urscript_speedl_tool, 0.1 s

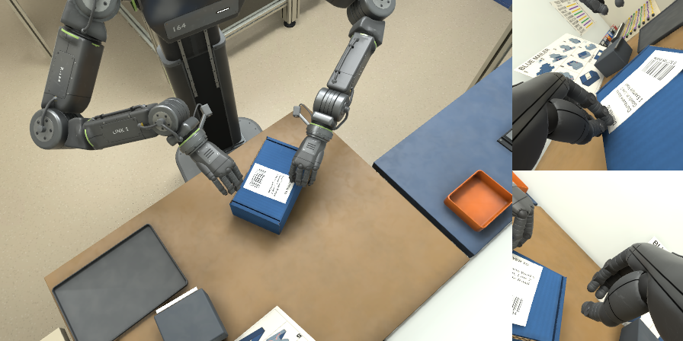R -100 765 386, 26 94 -22, 70 -34 -63, 12, tips 12 27 104, 17 51 105, 4 51 105, -10 53 102, -23 54 92. L 48 852 431, -19 91 -37, 43 41 80, 0, tips 12 -43 102, 22 -43 105, 2 -41 106, -11 -42 102, -23 -44 92. Base. Camera 938, -5 88 47, 100 6 0

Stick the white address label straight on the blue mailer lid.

speedl(in_tool([0.000, 0.000, 0.000, 0.00, 0.00, 0.00]), a=5) # right
rq_move(218) # right
set_thumb([0.000, 0.000, 0.000]) # right
set_index([0.000, 0.000, 0.000]) # right
set_middle([0.000, 0.000, 0.000]) # right
set_ring([0.000, 0.000, 0.000]) # right
set_little([0.000, 0.000, 0.000]) # right
speedl(in_tool([0.000, -0.012, -0.029, 0.00, 0.00, 0.00]), a=5) # left
rq_move(255) # left
set_thumb([0.000, 0.000, 0.000]) # left
set_index([0.000, 0.000, 0.000]) # left
set_middle([0.000, 0.000, 0.000]) # left
set_ring([0.000, 0.000, 0.000]) # left
set_little([0.000, 0.000, 0.000]) # left
set_base([0.000, 0.000, 0.00])
